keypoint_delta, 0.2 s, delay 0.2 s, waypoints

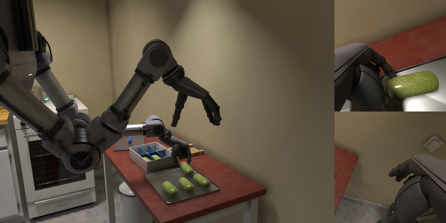R 73 216 775, 1 100 -1, 98 0 19, 96, tips 15 -12 123, 26 105 124, 5 106 125, -16 106 122, -40 102 103. L 59 520 1162, 14 95 -26, -84 -2 -54, 19, tips 12 -21 124, 22 -67 125, 5 -44 70, -11 -40 62, -27 -38 57. Base. Camera 553, -1 23 97, 100 2 0

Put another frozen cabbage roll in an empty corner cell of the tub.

R500500500 L482435515488511557464509543t506476494i498523491m500500496r500499496l500500497 B500500500
